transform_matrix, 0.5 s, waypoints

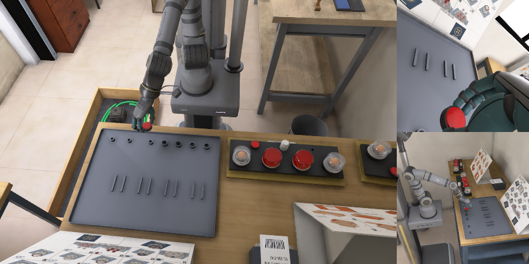R 378 -132 1002, 0 -1 -100, 81 -59 1, 27, tips 13 19 105, 20 58 105, 5 59 105. Base. Camera 871 110 1735, -55 -8 -83, -10 99 -3
matrix: 0.592 0.806 0.004 0.378 0.806 -0.592 -0.009 -0.132 -0.005 0.008 -1.000 1.002; gripper: 0.027; thumb: 0.013 0.019 0.105; index: 0.020 0.058 0.105; middle: 0.005 0.059 0.105
base: 0.000 0.000 0.000

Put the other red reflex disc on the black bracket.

matrix: 0.145 0.989 -0.004 0.376 0.989 -0.145 0.002 0.094 0.001 -0.005 -1.000 1.001; gripper: 0.013; thumb: 0.013 0.030 0.103; index: 0.019 0.053 0.104; middle: 0.005 0.054 0.104
